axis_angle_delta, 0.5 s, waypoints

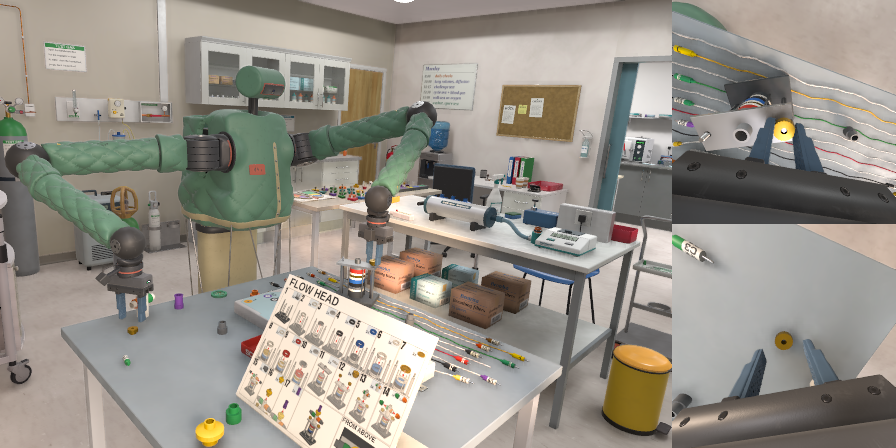R 454 -661 53, 1 0 -100, -84 -55 -1, 50. L 703 46 150, 0 0 -100, 99 10 0, 25. Base. Camera 1728 -1133 642, -70 68 -23, 69 72 5

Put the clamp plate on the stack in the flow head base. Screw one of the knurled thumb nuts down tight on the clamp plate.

right position: 0.0 0.0 0.0; rotation: -0.01 0.41 -0.91 0.8
left position: -0.1 0.0 0.1; rotation: 0.00 0.00 -1.00 43.0; gripper: 1.3
base: 0.0 0.0 0.0
